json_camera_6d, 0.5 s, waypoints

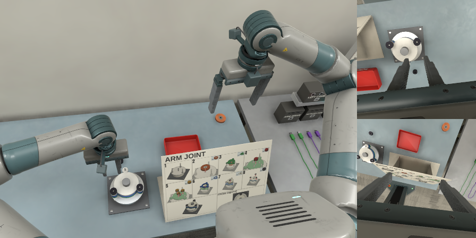R 165 -45 808, -9 59 80, 95 -18 24, 128. L -234 182 938, -9 58 81, -97 14 -20, 38. Base. Camera 1079, 9 -59 -80
{"right": {"position": [0.165, -0.045, 0.808], "rotation": [-0.289, -0.787, 0.545, 0.953, -0.184, 0.240], "gripper": 0.128}, "left": {"position": [-0.234, 0.182, 0.938], "rotation": [0.228, 0.803, -0.550, -0.970, 0.137, -0.202], "gripper": 0.038}, "base": [0.000, 0.000, 0.000]}

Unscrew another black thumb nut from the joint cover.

{"right": {"position": [0.166, -0.045, 0.809], "rotation": [-0.289, -0.787, 0.545, 0.953, -0.184, 0.240], "gripper": 0.128}, "left": {"position": [-0.239, 0.260, 0.977], "rotation": [-0.612, 0.605, -0.509, -0.786, -0.538, 0.305], "gripper": 0.038}, "base": [0.000, 0.000, 0.000]}
